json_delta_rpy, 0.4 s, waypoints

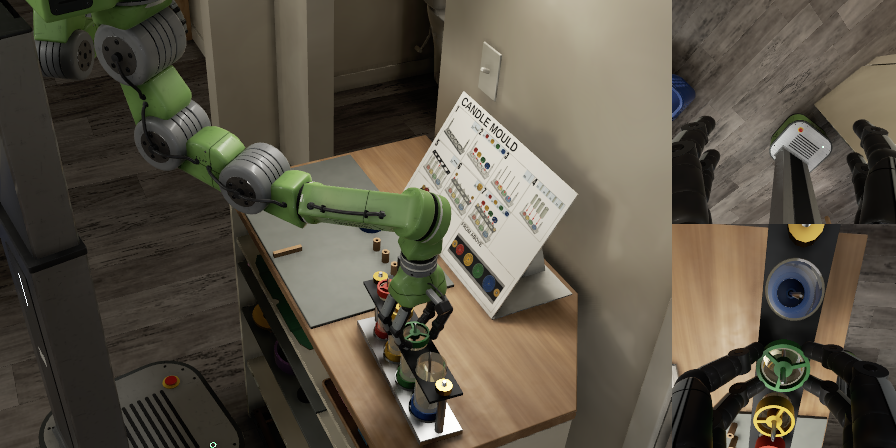R 333 -655 135, 2 -1 -100, -100 8 -2, 34, tips 19 -26 146, 18 25 146, -18 25 146, -18 -26 146. L 363 478 250, 0 0 -100, 61 -79 0, 126, tips 18 74 147, 18 -74 147, -18 -74 147, -18 74 147. Base. Camera -372 -1475 1200, 44 66 -61, 84 -55 0

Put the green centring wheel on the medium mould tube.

{"right": {"position": {"x": 0.1, "y": -0.4, "z": -0.2}, "grip": 0.32, "thumb": {"thumb_x": 0.1, "thumb_y": -2.5, "thumb_z": 0.2}, "index": {"index_x": 0.0, "index_y": 3.4, "index_z": 0.4}, "middle": {"middle_x": 0.0, "middle_y": 3.4, "middle_z": 0.4}, "ring": {"ring_x": 0.0, "ring_y": -2.6, "ring_z": 0.4}}, "left": {"position": {"x": 0.1, "y": 0.1, "z": -0.1}}, "base": {"forward": -0.1, "left": -0.1, "turn_left": 0.0}}
